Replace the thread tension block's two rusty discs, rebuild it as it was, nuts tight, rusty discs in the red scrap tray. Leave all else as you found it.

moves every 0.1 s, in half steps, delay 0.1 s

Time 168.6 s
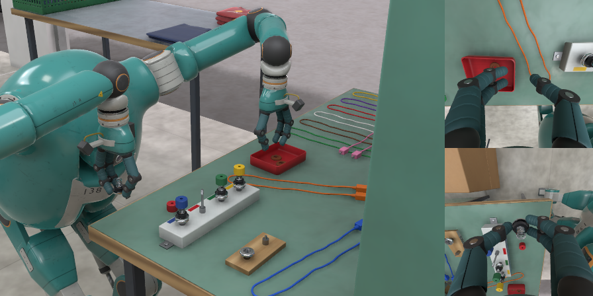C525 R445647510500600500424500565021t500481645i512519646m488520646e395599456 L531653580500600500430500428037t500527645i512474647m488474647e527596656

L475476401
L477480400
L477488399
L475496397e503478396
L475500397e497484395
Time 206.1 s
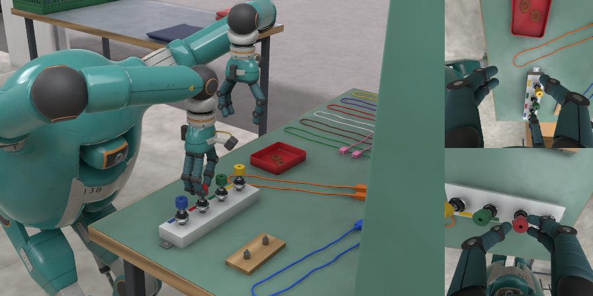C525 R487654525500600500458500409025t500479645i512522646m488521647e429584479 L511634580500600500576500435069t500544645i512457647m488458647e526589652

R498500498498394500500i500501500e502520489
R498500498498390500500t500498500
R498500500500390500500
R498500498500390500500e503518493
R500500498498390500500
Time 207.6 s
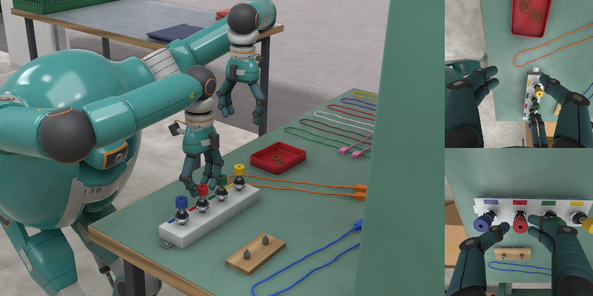C525 R486654524500600500551500586029t500476645i512522646m488523647e432600473 L511634580500600500576500435069t500544645i512457647m488458647e526589652

R502500500500390500500
R502502500498390500500e504514499
R502500500498390500500
R502500502498390500500
R502500502500390500500e504512501
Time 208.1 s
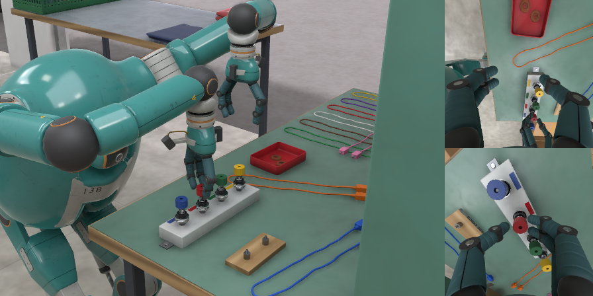C525 R487654524500600500453500588029t500476645i512522646m488523647e433604473 L511634580500600500576500435069t500544645i512457647m488458647e526589652

R502500502500390500500
R500500502500390498500t500503500i500497500m500496500
R500500502500390498500i500496500m500495500e502510500
R500500500498398500500t500504500
R500500500498436500500t500503501i500496501m500495500
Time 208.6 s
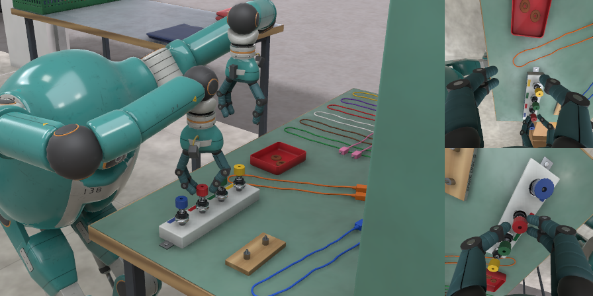C525 R487654525500600500400500506024t500478645i512520646m488520647e434608473 L511634579500600500576500435069t500544645i512457647m488458647e526589652

R500500502500476500500t500503501i500496500
Rt500504500i500497500
R500500500t500504498i500497498m500496498
R500500500500508500500t500508496i500493497m500492497
R500500500500546500500t500511495i500491496m500490496
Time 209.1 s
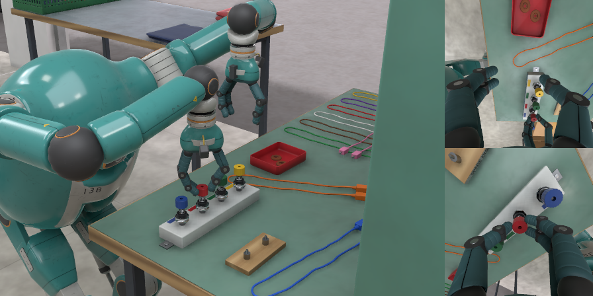C525 R487654525500600500401500487018t500481645i512517646m488517646e435609473 L511634579500600500576500435069t500544645i512457647m488458647e526589652

R500500498500588500500t500512496i500491497e496484499
R500498498500606500500t500512496i500490497m500490497
R500498498500610500500t500513495i500490497m500489496
R500498498502610500500i500489496
R498498498502610500500t500514494i500488496m500488496e494482499
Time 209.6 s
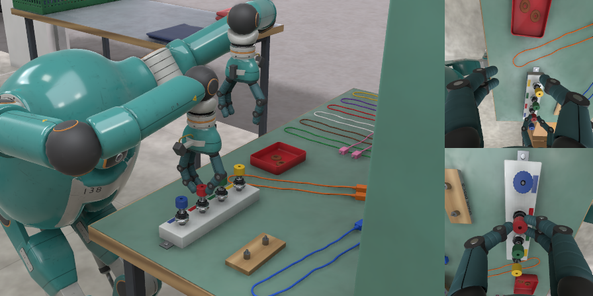C525 R487654525500600500418500557016t500483645i512516646m488516646e434606473 L511634580500600500576500435069t500544645i512457647m488458647e526589652

R498500498500610500500
R498500498500612500500
R498498498502612500500
R498498500502610500500e494480501
R498500500500610500500
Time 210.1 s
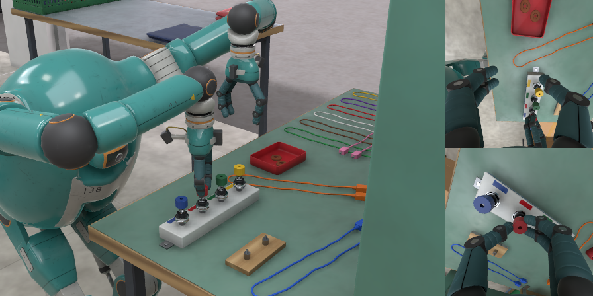C525 R487654524500600500517500599015t500483644i512516646m488516646e433603473 L511634580500600500576500435069t500544645i512457647m488458647e526589652

R498500500500610500500
R498498500502610502500
R498500500502610502500e494478503
R498500500500610500500
R498498502500612500500
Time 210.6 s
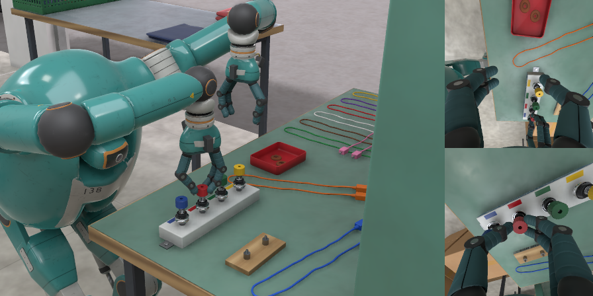C525 R486654525500600500593500537015t500483644i512516646m488516646e431598473 L511634579500600500576500435069t500544645i512457647m488458647e526589652

R498498502502610500500
R500500502502610500500e495478505
R500500502500610500500
R500498502500610502500
R500500502502610502500
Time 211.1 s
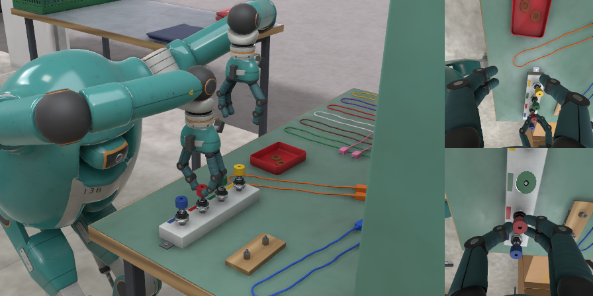C525 R486654525500600500580499439015t500483644i512516646m488516646e431593475 L511634580500600500576500435069t500544645i512457647m488458647e526589652

R500500502502610500500e495478507
R500498502500612500500
R500498502500610500500t500510496i500491497m500491496e496474511
R500500502502610500500t500503499i500497499m500497499
R500500502502602500500t500499500i500501500m500501500
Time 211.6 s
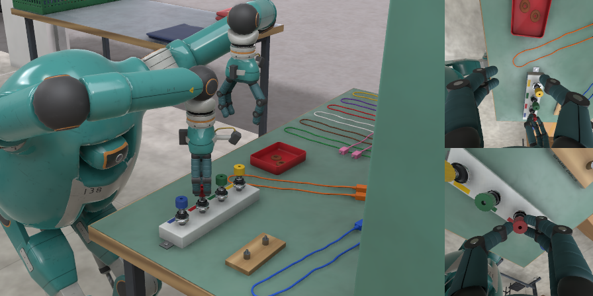C525 R487654525500600500489500401016t500483644i512516646m488516646e430587477 L511634579500600500576500435069t500544645i512457647m488458647e526589652

R500498502500564500500t500498500i500502500m500502500
R500500502500524500500t500497500i500503500m500503500e499488506
Rt500496500i500503500m500504500
Rt500497500i500503500
Rt500499500
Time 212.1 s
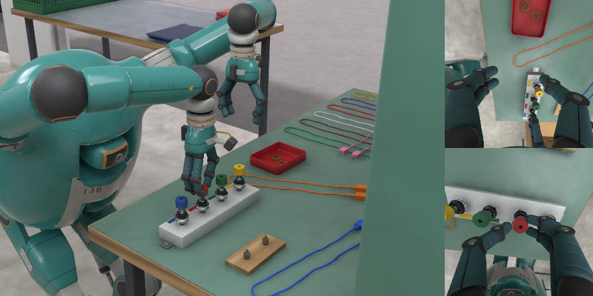C525 R487654525500600500452500412023t500480645i512520647m488519646e429584479 L511634579500600500576500435069t500544645i512457647m488458647e526589652

R500500500500492500500
R498500500500454500500t500499500i500501500m500502500
R498500498500414500500i500501500
R498500498500394500500t500498501
R498500500498390500500i500501500e502520491
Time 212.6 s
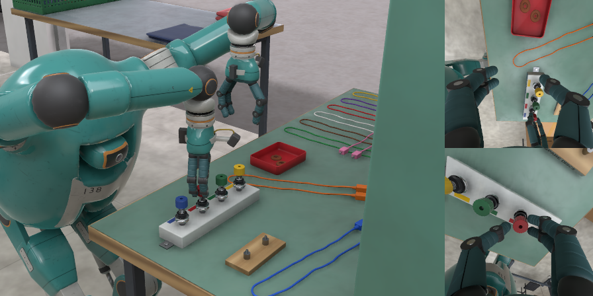C525 R487654525500600500493500400028t500477645i512522647m488522647e430586477 L511634580500600500576500435069t500544645i512457647m488458647e526589652

R500500500498390498500
R498500500500390500500
R497500496500390500500e503518493
R499500496500390500500
R500500498498390500500
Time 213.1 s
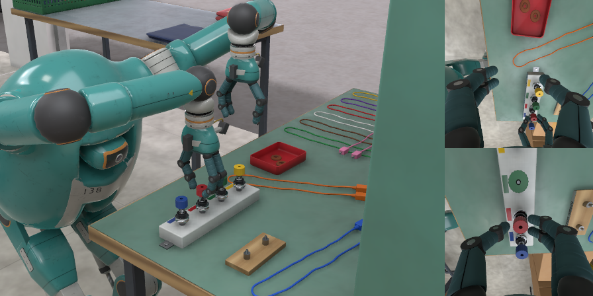C525 R486654525500600500575500434029t500476646i512523647m488523647e430592475 L511634579500600500576500435069t500544645i512457647m488458647e526589652

R500502498498390500500e506518497
R500500498500390500500
R500500498500388500500
R502500498500390498500e504516497
R502500500500390498500
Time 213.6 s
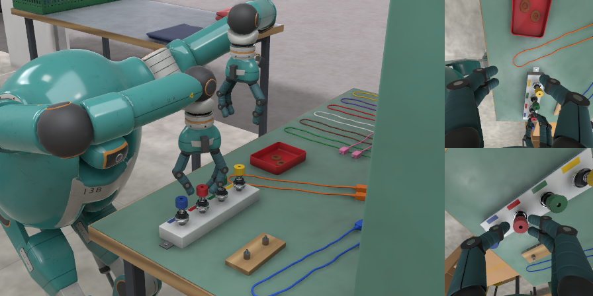C525 R486654525500600500591500541029t500476646i512523647m488523647e431598473 L511634579500600500576500435069t500544645i512457647m488458647e526589652

R502500500498390500500
R502500500498390500500e506514501
R502500500498390500500
R502498498498390500500
R502500500500390500500e504514499
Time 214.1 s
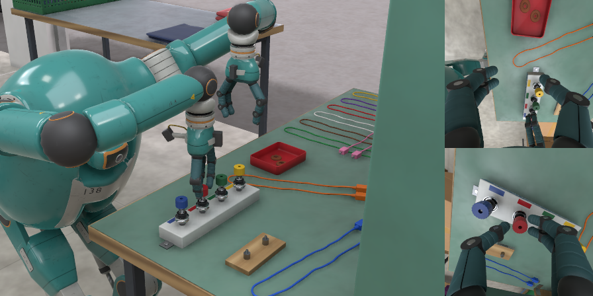C525 R487654524500600500512500599029t500476646i512523647m488523647e432602473 L511634580500600500576500435069t500544645i512457647m488458647e526590652

R502502500500390500500
R502500502500390500500
R502500502498390500500e504510501
R500500502498388498500
R500500502500390498500t500505500i500496500m500496500
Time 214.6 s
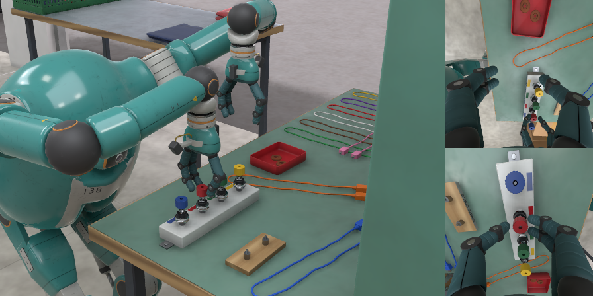C525 R487654524500600500422500562029t500476646i512523647m488523647e434606473 L511634579500600500576500435069t500544645i512457647m488458647e526589652

R500500502500390500500i500495500m500495500
R500500500498398500500t500506500i500495500m500495500e505504503
R500500502498434500500t500504500i500495500m500495500
R500500502500476500500t500505498i500497499m500497499
Rt500511495i500493497m500493497
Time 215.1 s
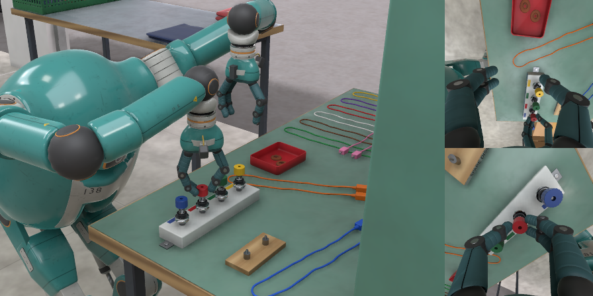C525 R487654525500600500401500487019t500481646i512518647m488518647e435608473 L511634580500600500576500435069t500544645i512457647m488458647e526589652

Rt500515493i500490496m500489496
R500500500500508500500t500514494
R498498500500544500500t500514494m500489496
R498498500500584500500t500512496i500492498m500491497
R498498498502604500500t500510496i500494498m500492497
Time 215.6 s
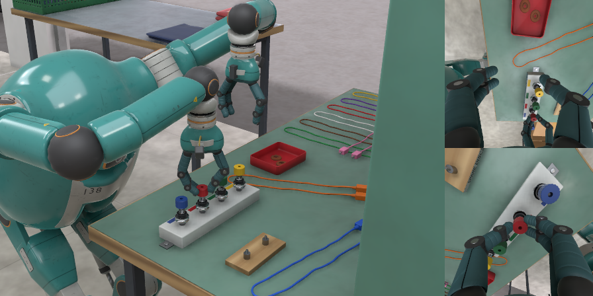C525 R487655525500600500400500509016t500483645i512516646m488517646e434608473 L511634579500600500576500435069t500544645i512457647m488458647e526589652

R498498498502610500500t500512496i500493498m500491497e496486499
R500500500500610500500t500514494i500491496m500489496
R500500500500610500500t500515494e496484501
R498500500502610500500t500515494i500490497m500488496
R498498500502608500500i500490497e494484499
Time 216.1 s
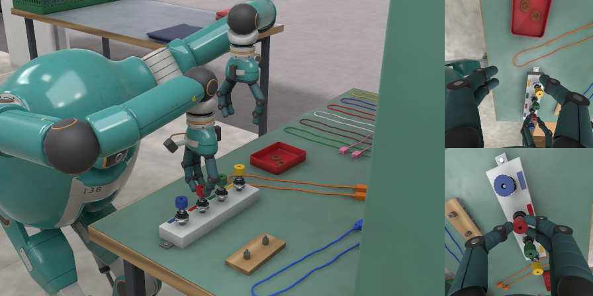C525 R487655524500600500455500589016t500483645i512516646m488517646e433605473 L511634579500600500576500435069t500544645i512457647m488458647e526589652

R498498500500608500500
R498500500500608500500
R500500500502610500500e494480501
R500500500502610500500
R500498500500610500500
